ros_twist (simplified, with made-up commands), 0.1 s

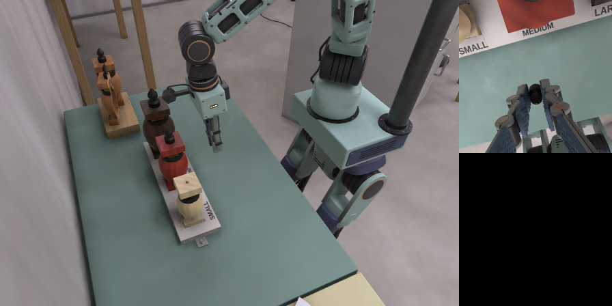R 404 21 1050, -11 0 -99, 0 -100 0, 17. Base. Camera 633 652 1673, -28 -65 -70, -92 40 0

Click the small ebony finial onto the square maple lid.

twist: {linear: {x: 0.149, y: 0.128, z: 0.102}, angular: {x: 0.00, y: 0.00, z: 0.00}}
gripper: {position: 0.008}
cmd_vel: {linear: {x: 0.000, y: 0.000}, angular: {z: 0.00}}
